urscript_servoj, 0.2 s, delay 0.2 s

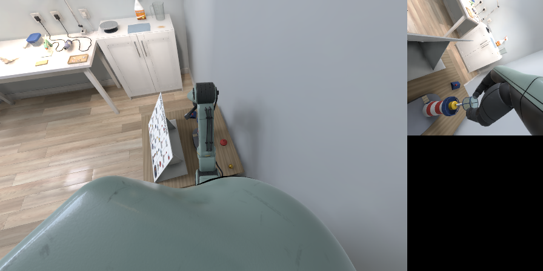R joints -38 23 123 3 -104 -34, 511 351 1035, 32 -13 -94, 37 93 0, 14, tips 20 34 149, 20 81 150, 8 54 76, -13 52 68. Torso joints 643. Base. Head 35 58. Camera 87 40 1609, 44 30 -85, 57 -82 0
servoj([-0.6693, 0.4018, 2.1384, 0.0607, -1.8202, -0.5999])
rq_move(223)
set_thumb([0.020, 0.034, 0.149])
set_index([0.020, 0.081, 0.150])
set_middle([0.008, 0.054, 0.076])
set_ring([-0.013, 0.052, 0.068])
set_torso([0.643])
set_base([0.000, 0.000, 0.0000])
set_head([0.6105, 1.0107])

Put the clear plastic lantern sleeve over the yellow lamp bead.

servoj([-0.6690, 0.3598, 2.1141, 0.0595, -1.7543, -0.6045])
rq_move(255)
set_thumb([0.020, 0.044, 0.147])
set_index([0.021, 0.072, 0.148])
set_middle([0.008, 0.053, 0.076])
set_head([0.6087, 1.0107])
